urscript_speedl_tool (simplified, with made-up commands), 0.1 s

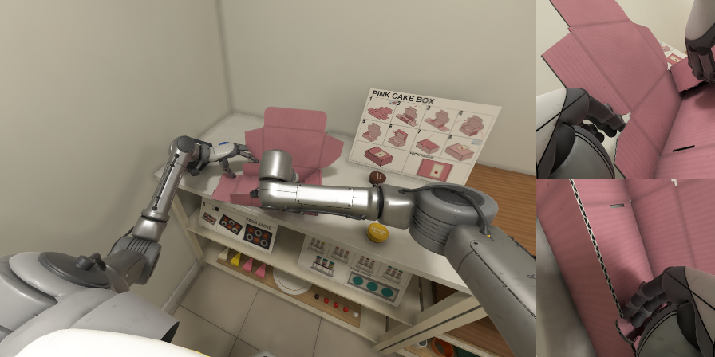R 97 540 452, 48 85 -20, -6 26 96, 69, tips 12 9 134, 24 94 135, 7 94 135, -11 96 131. L -93 528 619, 50 85 15, -79 52 -32, 96, tips 10 2 134, 24 -107 136, 7 -113 135, -12 -113 131. Base. Head 25 43. Camera 1434, 0 69 73, 100 0 0

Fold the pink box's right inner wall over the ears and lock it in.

right: speedl(in_tool([0.002, 0.005, 0.000, 0.00, 0.00, 0.00]), a=5)
right: rq_move(149)
right: set_thumb([0.008, 0.071, -0.010])
right: set_index([-0.003, -0.045, -0.001])
right: set_middle([0.000, -0.033, -0.005])
right: set_ring([0.000, -0.013, 0.000])
left: speedl(in_tool([0.000, 0.000, 0.000, 0.00, 0.00, 0.00]), a=5)
left: rq_move(14)
left: set_thumb([0.000, 0.000, 0.000])
left: set_index([-0.001, 0.011, 0.004])
left: set_middle([0.000, 0.000, 0.000])
left: set_ring([0.000, 0.000, 0.000])
set_base([0.000, 0.000, 0.00])
set_head([0.00, 0.00])
